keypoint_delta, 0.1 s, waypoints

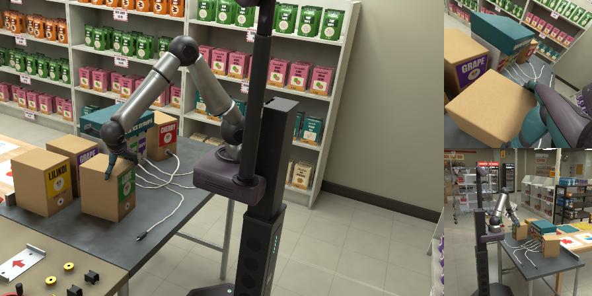R -324 700 1288, -20 98 6, 30 0 95, 96, tips 15 -15 120, 21 120 114, 4 119 117, -13 120 113, -29 109 99. Base. Camera 885, 4 41 91, 100 -9 0

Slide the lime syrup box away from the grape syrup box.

R507493499499501500499501499t501545503i499475508m501482504r501494503l501499501 B500500500
